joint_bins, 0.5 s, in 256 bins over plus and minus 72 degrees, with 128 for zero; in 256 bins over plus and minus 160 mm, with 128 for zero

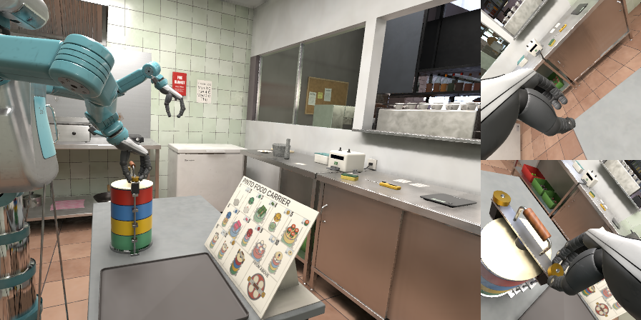R joints 91 49 -117 133 30 -63 87, 379 -147 1054, 0 1 -100, 96 29 0, 19, tips 15 29 124, 24 63 125, 6 62 125. L joints 80 38 -54 84 54 -87 35, 598 250 1257, 0 0 -100, -100 0 0, 28, tips 15 -25 125, 21 -68 126, 4 -69 125. Torso joints 468. Base. Camera 273 -1104 1279, 45 88 -16, 89 -45 6

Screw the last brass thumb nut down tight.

118 108 140 125 138 78 179 7 129 132 126 128 125 127 128 126 127 128 128 128 128 128 128 128 75 128 128 128 128 128 128 128 128 128 127 128 128 128
